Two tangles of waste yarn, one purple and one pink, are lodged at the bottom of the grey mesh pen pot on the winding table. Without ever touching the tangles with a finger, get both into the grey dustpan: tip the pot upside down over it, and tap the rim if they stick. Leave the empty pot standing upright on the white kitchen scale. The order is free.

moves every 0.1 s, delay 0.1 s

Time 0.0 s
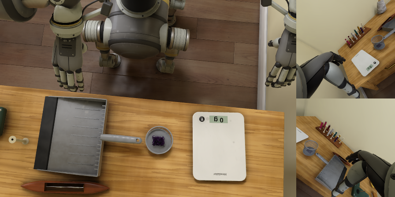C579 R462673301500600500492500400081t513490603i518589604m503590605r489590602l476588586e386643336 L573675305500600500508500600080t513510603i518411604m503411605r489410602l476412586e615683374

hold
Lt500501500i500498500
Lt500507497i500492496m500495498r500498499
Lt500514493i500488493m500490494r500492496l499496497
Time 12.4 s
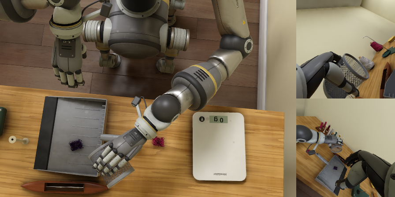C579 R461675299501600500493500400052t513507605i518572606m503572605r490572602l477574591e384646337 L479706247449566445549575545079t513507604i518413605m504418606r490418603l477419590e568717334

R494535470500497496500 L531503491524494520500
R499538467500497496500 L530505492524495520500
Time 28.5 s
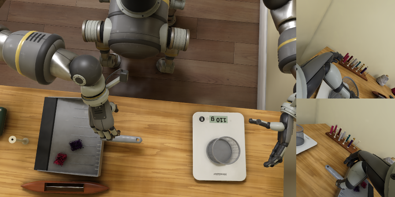C579 R479711274521598501505500400048t513509604i518569605m504570605r490570602l477571592e394671327 L576711260406519471470499595080t512522596i518399597m504399598r489398595l476402578e600714372

R500500499
hold
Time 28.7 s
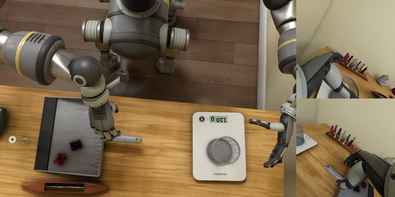C579 R479711274521598501505500400048t513509604i518569605m504570605r490570602l477571592e394671327 L576711260406518471470499595080t512522596i518399597m504399598r489398595l476402578e600714372

hold
hold
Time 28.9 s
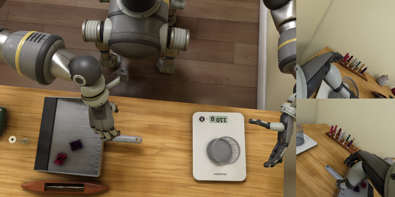C579 R479710274521598501505500400048t513509604i518569605m504570605r490570602l477571592e394671327 L576711260406518471470499595080t512522596i518399597m504399598r489398595l476402578e600714372

hold
hold
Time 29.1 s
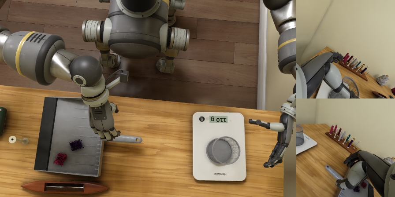C579 R479711274521598501505500400048t513509604i518569605m504570605r490570602l477571592e394671327 L576711260406518471470499595080t512522596i518399597m504399598r489398595l476402578e600714372

hold
hold
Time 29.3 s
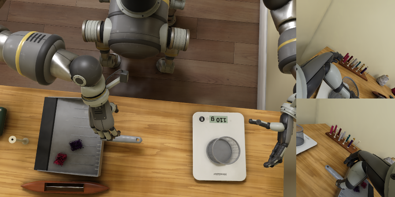C579 R479711274521598501505500400048t513509604i518569605m504570605r490570602l477571592e394671327 L576711260406518471470499595080t512522596i518399597m504399598r489398595l476402578e600714372

hold
hold
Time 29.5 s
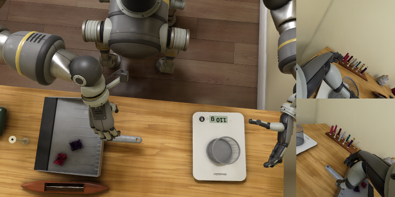C579 R479711274521598501505500400048t513509604i518569605m504570605r490570602l477571592e394671327 L576711260406518471470499595080t512522596i518399597m504399598r489398595l476402578e600714372

done
